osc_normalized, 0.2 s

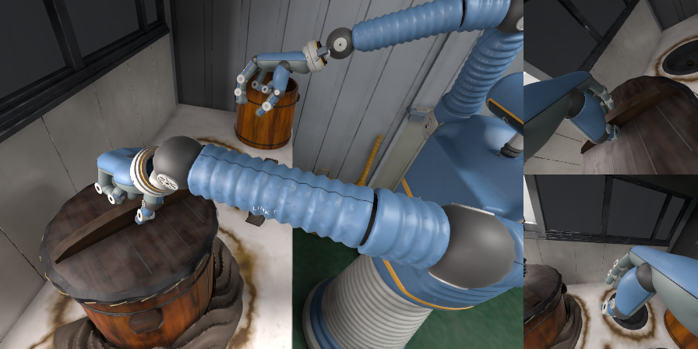R 769 -133 592, 35 27 -90, 86 -48 19, 50, tips 27 36 198, 42 112 200, 11 113 199, -18 65 107. L 1001 256 470, 27 4 -96, -75 63 -19, 47, tips 27 -38 198, 42 -111 200, 11 -112 199, -18 -65 107. Camera 715 664 981, -2 -76 -65, -99 -9 13

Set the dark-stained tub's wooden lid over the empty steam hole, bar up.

[-0.003, 0.000, 0.002, 0.000, 0.000, 0.000, 0.34, 0.000, 0.000, 0.000, 0.000, 0.000, 0.000, 0.000, 0.000, 0.000, 0.000, 0.000, 0.000, -0.008, -0.001, -0.042, 0.000, 0.000, 0.000, 0.51, 0.000, -0.007, 0.000, 0.000, 0.014, 0.000, 0.000, 0.008, 0.000, 0.000, 0.000, 0.000]
